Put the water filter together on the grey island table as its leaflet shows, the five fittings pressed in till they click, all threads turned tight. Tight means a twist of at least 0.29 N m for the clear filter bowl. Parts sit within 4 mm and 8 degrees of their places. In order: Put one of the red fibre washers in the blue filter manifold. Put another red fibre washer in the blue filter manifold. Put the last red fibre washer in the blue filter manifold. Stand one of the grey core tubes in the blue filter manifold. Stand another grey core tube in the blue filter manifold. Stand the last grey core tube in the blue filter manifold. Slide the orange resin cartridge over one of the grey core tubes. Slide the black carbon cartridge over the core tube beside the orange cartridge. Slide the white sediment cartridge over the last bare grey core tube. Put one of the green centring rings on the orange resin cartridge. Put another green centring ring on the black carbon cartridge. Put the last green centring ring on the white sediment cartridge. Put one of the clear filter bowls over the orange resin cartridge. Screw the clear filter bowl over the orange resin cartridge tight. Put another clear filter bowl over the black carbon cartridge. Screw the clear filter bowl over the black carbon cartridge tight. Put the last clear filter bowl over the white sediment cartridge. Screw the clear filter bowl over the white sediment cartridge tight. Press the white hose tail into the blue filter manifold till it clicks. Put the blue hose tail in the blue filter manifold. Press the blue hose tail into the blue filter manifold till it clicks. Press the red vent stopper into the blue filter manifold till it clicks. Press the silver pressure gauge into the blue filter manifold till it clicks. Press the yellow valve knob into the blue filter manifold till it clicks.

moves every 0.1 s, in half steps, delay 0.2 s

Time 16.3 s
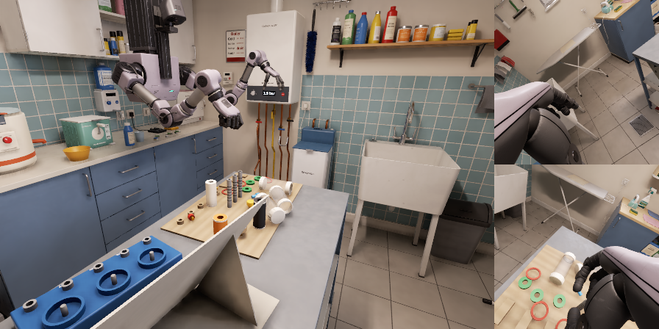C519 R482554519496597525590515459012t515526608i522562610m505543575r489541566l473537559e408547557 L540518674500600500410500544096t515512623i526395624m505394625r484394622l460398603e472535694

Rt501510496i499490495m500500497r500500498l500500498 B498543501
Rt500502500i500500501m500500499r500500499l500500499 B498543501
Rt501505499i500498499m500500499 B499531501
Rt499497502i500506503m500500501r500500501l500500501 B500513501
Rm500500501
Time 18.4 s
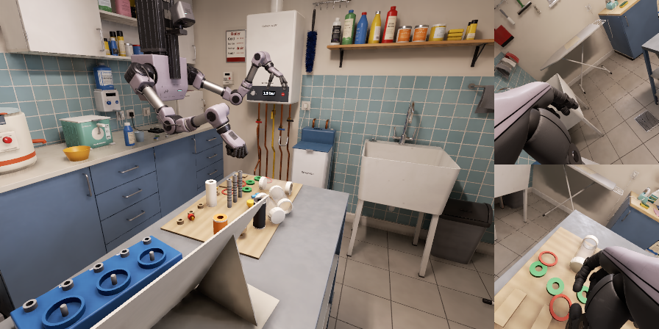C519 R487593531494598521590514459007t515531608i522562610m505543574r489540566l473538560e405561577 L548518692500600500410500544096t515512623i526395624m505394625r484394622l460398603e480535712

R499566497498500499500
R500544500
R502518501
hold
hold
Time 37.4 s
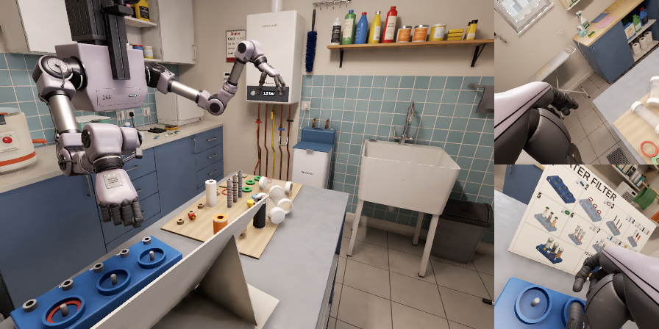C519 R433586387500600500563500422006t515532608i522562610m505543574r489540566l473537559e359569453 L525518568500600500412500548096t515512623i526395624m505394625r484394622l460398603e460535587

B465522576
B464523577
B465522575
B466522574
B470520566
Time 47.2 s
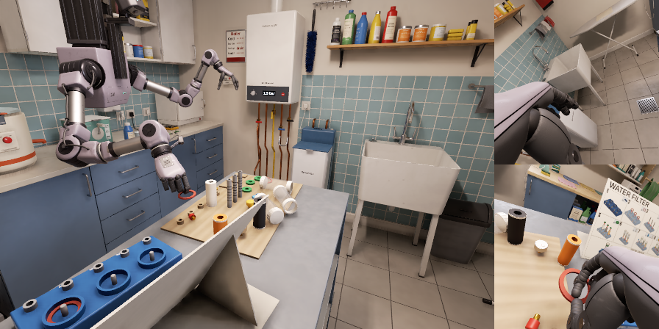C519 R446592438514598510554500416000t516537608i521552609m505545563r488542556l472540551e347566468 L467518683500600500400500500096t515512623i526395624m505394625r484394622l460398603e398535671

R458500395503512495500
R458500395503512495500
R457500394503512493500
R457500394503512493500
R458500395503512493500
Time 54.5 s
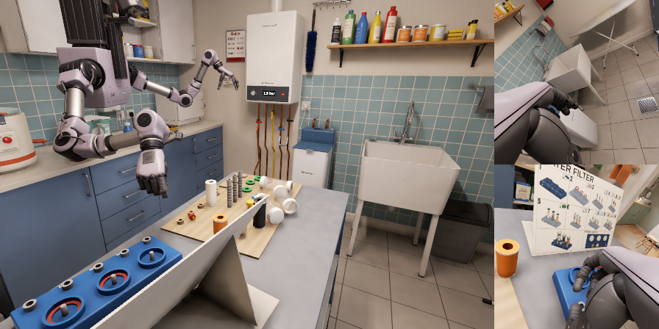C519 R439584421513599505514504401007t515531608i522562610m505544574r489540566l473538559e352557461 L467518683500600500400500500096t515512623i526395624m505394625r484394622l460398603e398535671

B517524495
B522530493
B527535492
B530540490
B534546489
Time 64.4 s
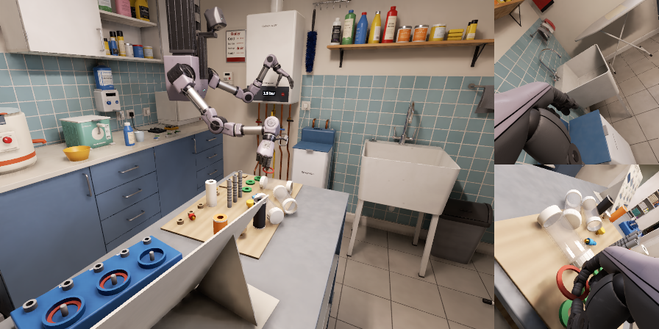C519 R523605544487599510481507402000t515537608i521553609m505545564r488542556l472539551e460563597 L569518754500600500401500517096t515512623i526395624m505394625r484394622l460398603e499535754

R473432417496482485500t501503499i500497498m500500499l500501499
R470446407497480483500
R469468404498478481500t501501500i500498499m500500501r500500501l500500501
R472486412498480481500m500500502
R478498434498486486500m500500503r500500502l500499502
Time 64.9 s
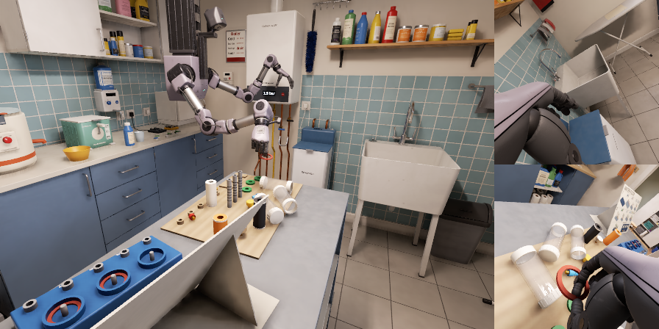C519 R518585525498600506496506400000t515537608i521553609m505544564r488542558l472540552e450563581 L569518754500600500401500517096t515512623i526395624m505394625r484394622l460398603e499535754

R486500458498492490500t501503499
R495500482t500502499
R498500495
hold
hold
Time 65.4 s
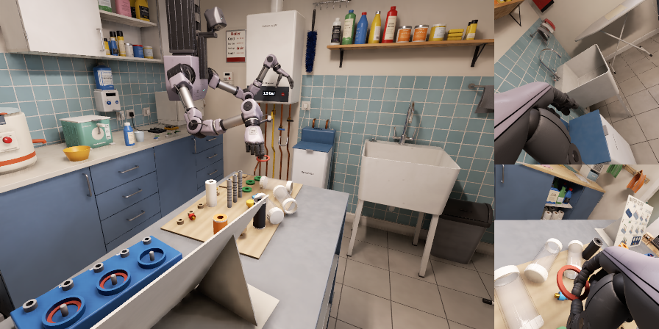C519 R513583510508600505508504400000t515537608i521553610m505544567r488542560l473539554e438562568 L569518754500600500401500517096t515512623i526395624m505394625r484394622l460398603e499535754

hold
B500499499
B501493496
B504482488
B506469480
B508457472
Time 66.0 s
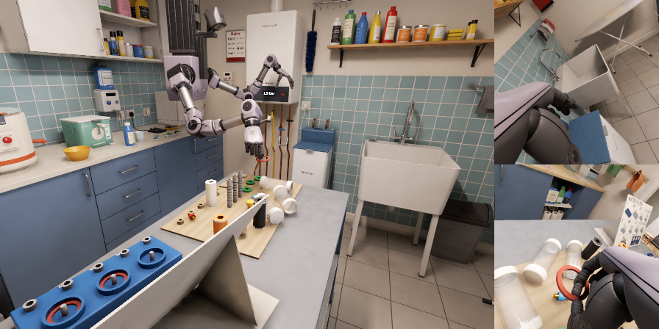C519 R512583509508600505507504400000t515537608i521553610m505544567r488542560l473539554e437562567 L570518753500600500402500518096t515512623i526395624m505394625r484394622l460398603e500535753

B510447465
B511440461
B512436458
B512436458
B511438459
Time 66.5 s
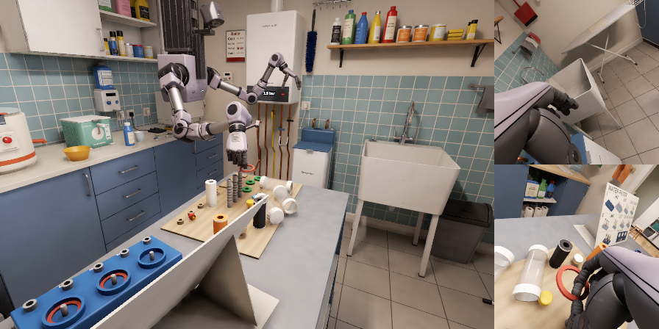C519 R494583475509600504496504400000t515537608i521553610m505544567r488542560l473539554e426562541 L577518711500600500404500528096t515512623i526395624m505394625r484394622l460398603e507535719

B510442462
B509451467
B508461474
B506473482
B503486490
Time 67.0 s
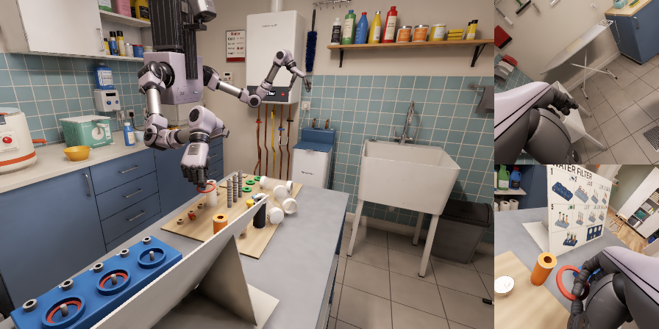C519 R463583432509600502482504402000t515537608i521553610m505544568r488542560l473539554e405562508 L579518655500600500409500541096t515512623i526395624m505394625r484394622l460398603e511535672

hold
hold
hold
hold
hold
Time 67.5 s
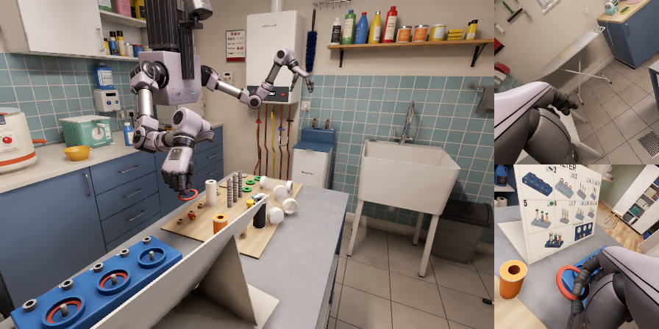C519 R455583423509600502479504402000t515537608i521553610m505544568r488542560l473539554e400562500 L579518641500600500410500544096t515512623i526395624m505394625r484394622l460398603e511535661

R498500499
R495500491499498497500
R489500482498496495500
R475500464497490492500
R464500446496486489500
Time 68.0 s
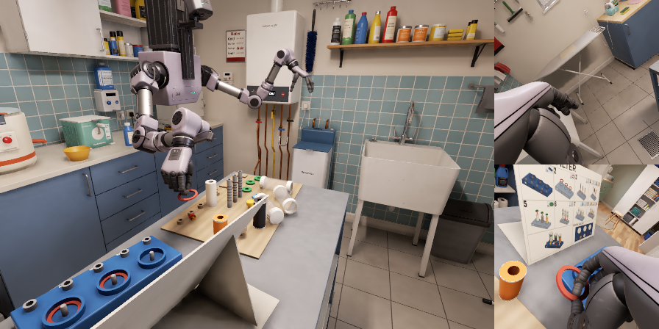C519 R455583422510599502480504402000t515537608i521553610m505544568r488542560l473539554e399562500 L579518641500600500410500544096t515512623i526395624m505394625r484394622l460398603e512535661

R451500429496482485500
R448502421496480480500t501502499i500497498
R447512420496480480500t502503499
R449526424496480480500i500496498m500500499r500500499l500500499
R457548436497484483500t501504498m500500498r500500498
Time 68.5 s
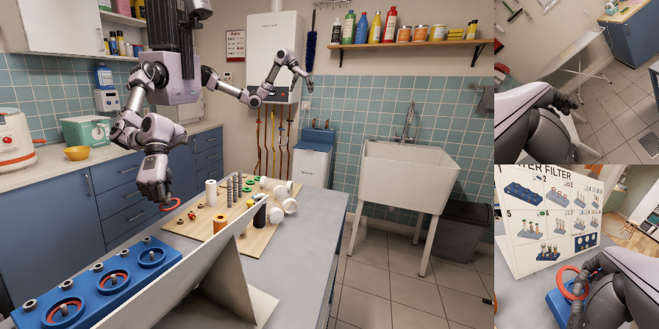C519 R444584406522598501495502400000t515537608i521553609m505544568r488542560l473539554e383555491 L579518641500600500410500545096t515512623i526395624m505394625r484394622l460398603e512535661

R466566449497488488500t501505498i500496497m500500497l500501498
R480574471497494492500m500500497r500501498
R492572485498496495500i500495497m500501498r500501498l500501498
R498556495m500501498
R500534500
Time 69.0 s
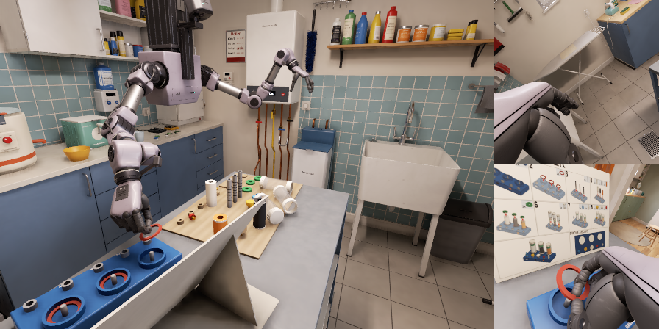C519 R436598393532595503506501400000t515538608i521553609m505544564r488542557l472540552e378550488 L579518641500600500410500544096t515512623i526395624m505394625r484394622l460398603e511535661

R500516500
hold
hold
hold
hold
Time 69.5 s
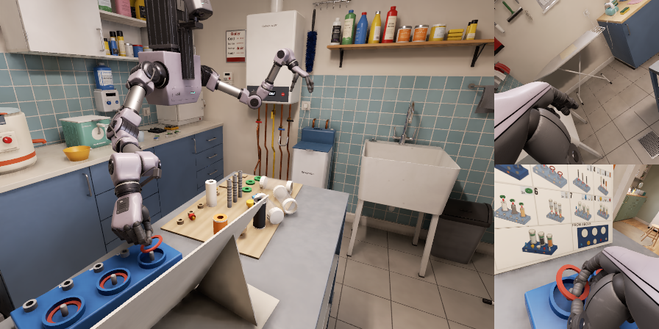C519 R436605393533594503507500400000t515537608i521553609m505545563r488543556l472540551e381552490 L579518641500600500410500544096t515512623i526395624m505394625r484394622l460398603e511535661

R500502500
hold
R500504500497502501500
R498506499496502500500
R497510501496502500500
R496510498496502500500
R498512499496502500500
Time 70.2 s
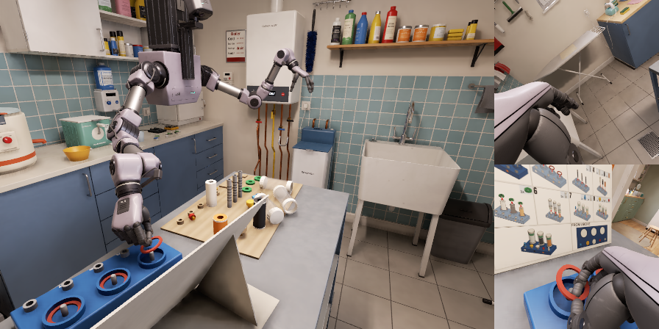C519 R436605393533595501506499400000t515537608i521553609m505545563r488543556l472540551e381553490 L579518641500600500410500544096t515512623i526395624m505394625r484394622l460398603e511535661

R497514501495502502500
R497512501
R498512499497500501500
R498510499
R500512500498500499500
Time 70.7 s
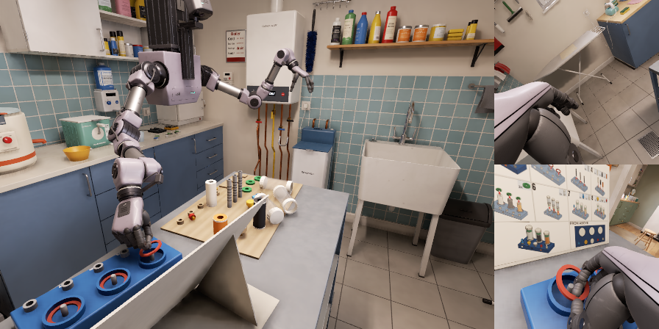C519 R435608392532595497505495400000t515537608i521553609m505545563r488543556l472540551e381555492 L579518641500600500410500544096t515512623i526395624m505394625r484394622l460398603e511535661

R500512500
R500512500
R500500500
hold
hold
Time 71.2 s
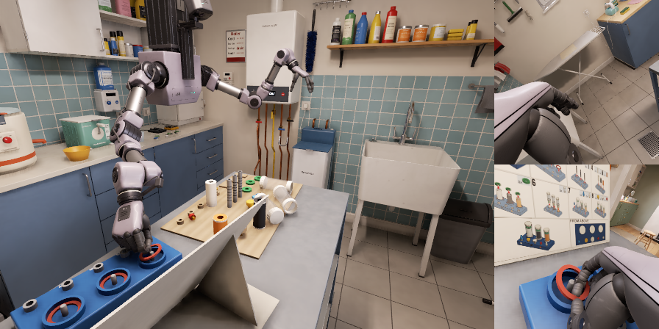C519 R435611392532595495505493400000t515538608i521552609m505545563r488543556l472540551e383556492 L579518641500600500410500544096t515512623i526395624m505394625r484394622l460398603e511535661

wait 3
Ri500496498
R501500503t501502499i500498499
Rt500499500i500499500
Ri500501500
Rt500499500
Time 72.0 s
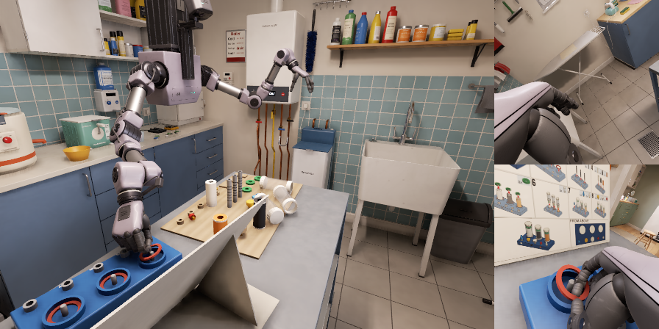C519 R435611392532595495505494400000t515537608i521553609m505545563r488543556l472540551e382556492 L579518641500600500410500544096t515512623i526395624m505394625r484394622l460398603e511535661

Rt500499500i500501500
Ri500502500
Rt500498500
Ri500502499
hold
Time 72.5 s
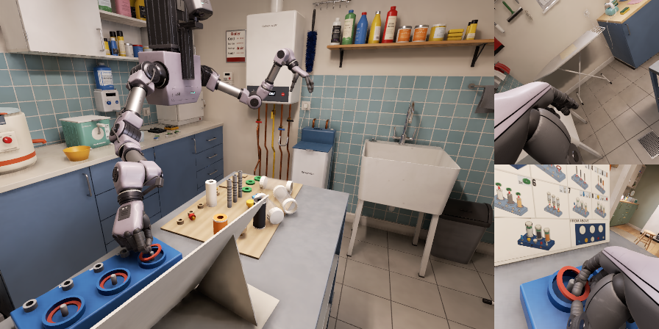C519 R435611392532595495505494400000t515535608i522554609m505545563r488543556l472540551e382556492 L579518641500600500410500544096t515512623i526395624m505394625r484394622l460398603e511535661

hold
Ri500499500
Rt501500500
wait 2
R500494500t500502501i500499501m500498512r500497510l501498509
R502484501t500505501i500496501
R507470508499504502500t500505500
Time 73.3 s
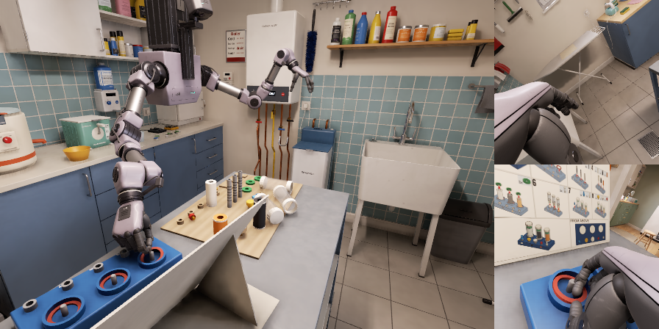C519 R435611392532595495505494400001t516534608i522555609m505545563r488543556l472540551e382556492 L579518641500600500410500544096t515512623i526395624m505394625r484394622l460398603e511535661

R515462520500508504500t500505500i500496500
R531468543501516507500t500505500
R547478561503524508500t500504500
R561490581504532511500t501501498i500497498m500500499l500500499
R566496586505534513500t501502498i500496498m500500497r500500498l500500498
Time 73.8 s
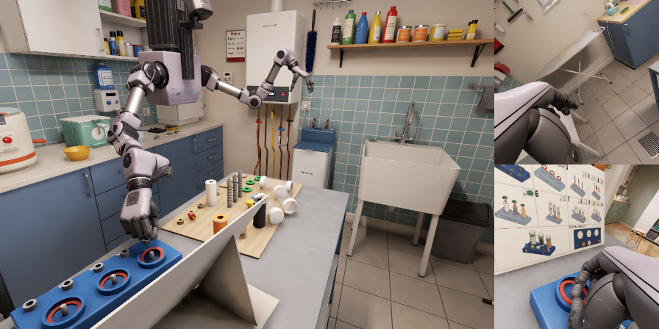C519 R439603399528596493496494400000t515540609i521551610m505543575r489540566l473538560e379557494 L579518641500600500410500544096t515512623i526395624m505394625r484394622l460398603e511535661

R564500585508534512500r500500497l500500497
R559500576506530511500m500500497r500500497
R543500555505522509500m500500497r500500497l500500498
R528500535504514506500r500501498l500501498
R514500517m500500498r500501498
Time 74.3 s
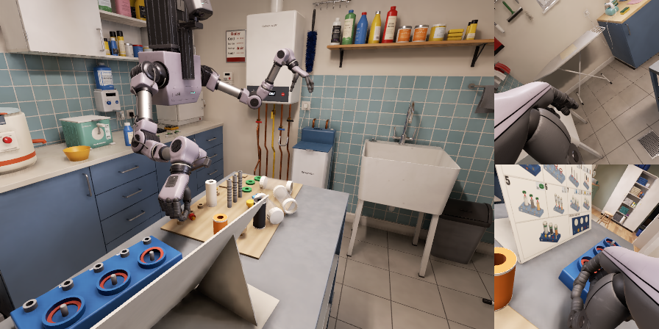C519 R454602419516598490469496405000t516540608i521550610m505543571r489540563l473538557e395567505 L579518641500600500410500544096t515512623i526395624m505394625r484394622l460398603e512535661

hold
Rt500502499
hold
B501499499
Ri500498499 B506494490
B516485475
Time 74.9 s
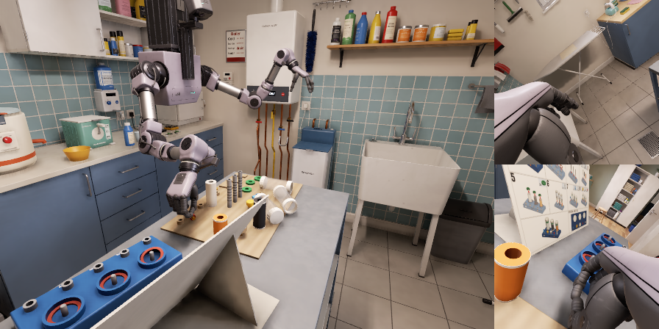C519 R457602422514599491465496407000t515540608i521550610m505543569r489541561l473539555e401568508 L579518641500600500410500544096t515512623i526395624m505394625r484394622l460398603e511535661

B527474457
R501496494 B536464444
B540459437
B540459436
B535464443
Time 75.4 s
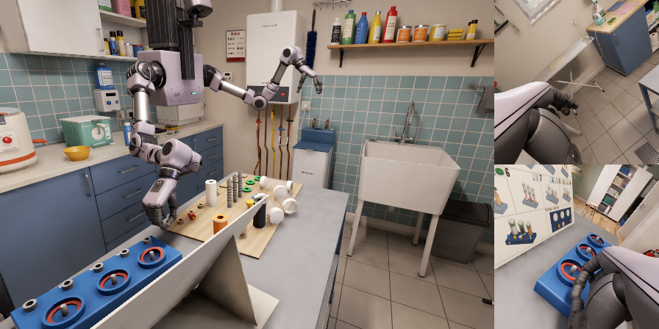C519 R440603404513599490455497411000t515540608i521550610m505543569r489541561l473539555e394568495 L585518608500600500416500554096t515512623i526395624m505394625r484394622l460398603e521535635

B528472455
B518483471
B507494489
hold
Ri500499499
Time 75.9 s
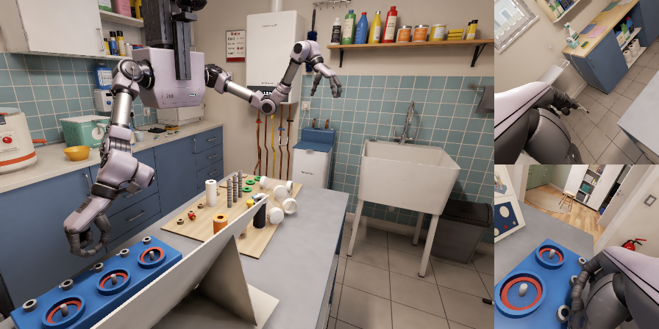C519 R407602376511599487439496421000t515540608i521550610m505543569r489541561l473539555e379568475 L588518550500600500427500569096t515512623i526395624m505394625r484394622l460398603e529535589

hold
hold
hold
R510500507502504501500
R523500517504508502500
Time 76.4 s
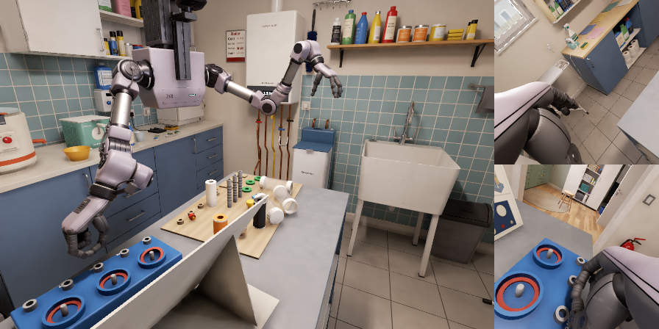C519 R407602377511599488439497421000t515540608i521550610m505543569r489541561l473539555e379568475 L588518551500600500427500569096t515512623i526395624m505394625r484394622l460398603e529535590

R545500532505516504500
R561500544508524506500
R579500554510532507500
R584500557512534508500
R583500558513532506500
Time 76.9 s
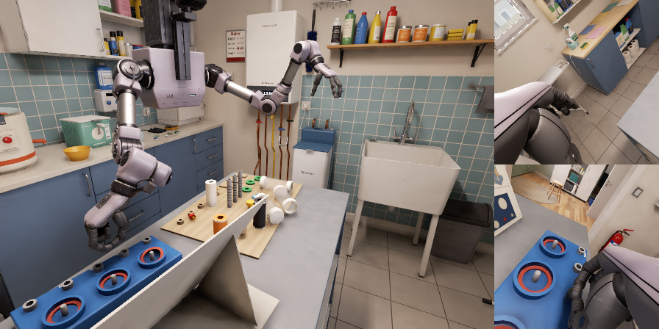C519 R417602385506599491429498430000t515540608i521550610m505543569r489541561l473539555e390568477 L588518551500600500427500569096t515512623i526395624m505394625r484394622l460398603e529535589

R575500552511528505500
R557502540509522504500
R538506527505516503500
R516508512504508502500
R506512507
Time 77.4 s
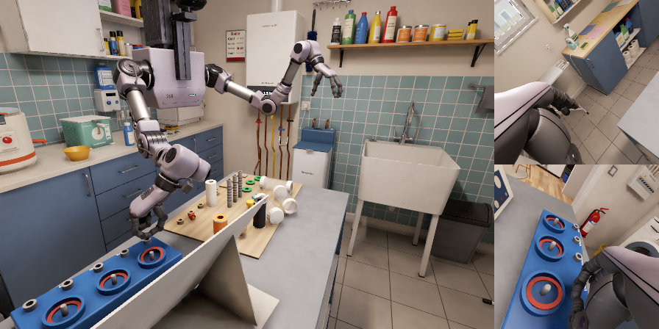C519 R436603398500600499413500450000t515540608i521550610m505543569r489541561l473539555e413561480 L588518551500600500427500569096t515512623i526395624m505394625r484394622l460398603e529535589

R502508501
R500506500
Ri500498499
hold
hold
hold
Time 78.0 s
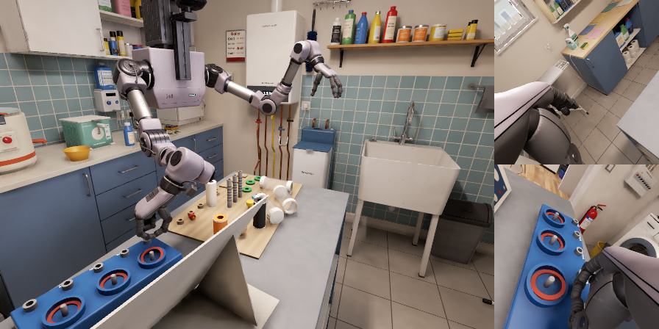C519 R437605399500600500412500452000t515540608i521550609m505543569r489541561l473539555e415560480 L588518551500600500427500569096t515512623i526395624m505394625r484394622l460398603e529535589

R500502500
R500506500
R500510500
R500510500
R500512500
R500512500
R502512501
